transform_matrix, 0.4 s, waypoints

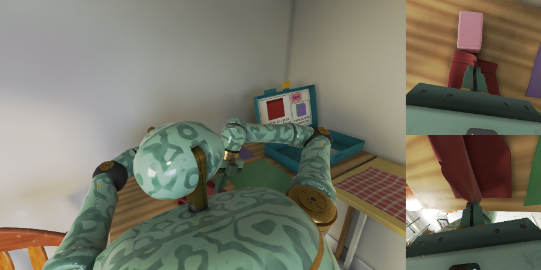R 425 -145 96, -3 33 -94, 9 -94 -34, 4. L 689 -62 65, 45 12 -88, 12 -99 -7, 5. Base. Camera -76 77 544, 86 -31 -40, -37 -93 -8
right matrix: 0.996 0.086 -0.027 0.425 0.090 -0.938 0.335 -0.145 0.003 -0.336 -0.942 0.096; gripper: 0.004
left matrix: 0.885 0.117 0.450 0.689 0.070 -0.990 0.120 -0.062 0.460 -0.075 -0.885 0.065; gripper: 0.005
base: 0.000 0.000 0.000

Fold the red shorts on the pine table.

right matrix: 0.996 0.087 -0.023 0.422 0.090 -0.950 0.299 -0.104 0.004 -0.300 -0.954 0.133; gripper: 0.005
left matrix: 0.898 0.117 0.425 0.688 0.076 -0.991 0.112 -0.039 0.434 -0.069 -0.898 0.082; gripper: 0.000
